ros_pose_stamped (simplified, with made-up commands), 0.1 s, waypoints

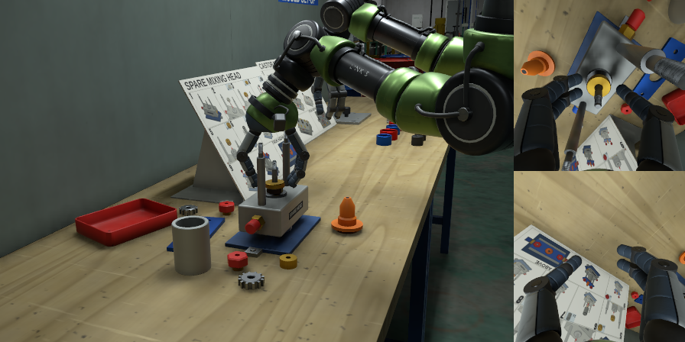R 601 -168 174, -1 0 -100, -87 49 1, 51, tips 0 -35 145, 12 33 147, -12 33 147. L 484 174 107, -1 -1 -100, 72 69 -1, 49, tips 0 34 145, 12 -32 147, -12 -32 147. Base. Camera -89 862 365, 64 -72 -26, -75 -66 -3
right_pose: {position: {x: 0.6015, y: -0.1682, z: 0.1745}, orientation: {x: 0.507, y: -0.862, z: -0.003, w: 0.001}}
right_gripper: {position: 0.0507}
right_thumb: {thumb_x: 0.0000, thumb_y: -0.0346, thumb_z: 0.1455}
right_index: {index_x: 0.0115, index_y: 0.0332, index_z: 0.1466}
right_middle: {middle_x: -0.0115, middle_y: 0.0332, middle_z: 0.1466}
left_pose: {position: {x: 0.4836, y: 0.1743, z: 0.1065}, orientation: {x: -0.391, y: -0.920, z: 0.005, w: 0.001}}
left_gripper: {position: 0.0487}
left_thumb: {thumb_x: 0.0000, thumb_y: 0.0335, thumb_z: 0.1455}
left_index: {index_x: 0.0115, index_y: -0.0324, index_z: 0.1466}
left_middle: {middle_x: -0.0115, middle_y: -0.0322, middle_z: 0.1466}
base: {forward: 0.0000, left: 0.0000, turn_left: 0.000}

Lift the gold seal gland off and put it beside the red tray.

right_pose: {position: {x: 0.6011, y: -0.1679, z: 0.1746}, orientation: {x: 0.507, y: -0.862, z: -0.003, w: 0.002}}
right_gripper: {position: 0.0508}
right_thumb: {thumb_x: 0.0000, thumb_y: -0.0349, thumb_z: 0.1455}
right_index: {index_x: 0.0115, index_y: 0.0336, index_z: 0.1470}
right_middle: {middle_x: -0.0115, middle_y: 0.0336, middle_z: 0.1470}
left_pose: {position: {x: 0.4831, y: 0.1738, z: 0.1049}, orientation: {x: -0.390, y: -0.921, z: 0.003, w: 0.002}}
left_gripper: {position: 0.0430}
left_thumb: {thumb_x: 0.0000, thumb_y: 0.0285, thumb_z: 0.1454}
left_index: {index_x: 0.0115, index_y: -0.0274, index_z: 0.1466}
left_middle: {middle_x: -0.0115, middle_y: -0.0272, middle_z: 0.1466}
base: {forward: 0.0002, left: 0.0000, turn_left: 0.000}
